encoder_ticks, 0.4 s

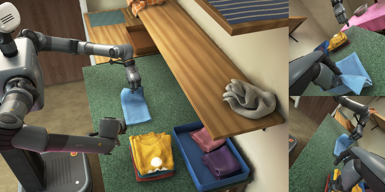R joints 47 117 -77 115 -29 43 80, 426 -345 130, 13 -3 -99, 31 95 1, 28, tips 17 16 124, 26 77 125, 6 44 75, -13 40 67. L joints 48 34 -41 97 80 -66 -29, 573 -29 102, 2 -15 -99, -13 98 -15, 0, tips 14 -34 124, 24 -51 125, 6 -45 63, -14 -43 56. Torso joints 573. Base. Camera 340 -1093 1070, 20 71 -68, 96 -28 -2
2581,3382,1174,3353,1719,2541,2960,28,17,16,124,26,77,125,6,44,75,-13,40,67,2596,2432,1576,3150,2957,1296,1721,0,14,-34,124,24,-51,125,6,-45,63,-14,-43,56,573,0,0,2048

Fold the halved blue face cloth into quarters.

2581,3382,1174,3353,1719,2541,2960,29,17,15,124,26,77,125,6,44,74,-13,40,66,2626,2391,1548,3119,2937,1294,1735,0,18,-54,118,22,-31,116,6,-45,64,-13,-42,57,573,0,0,2048
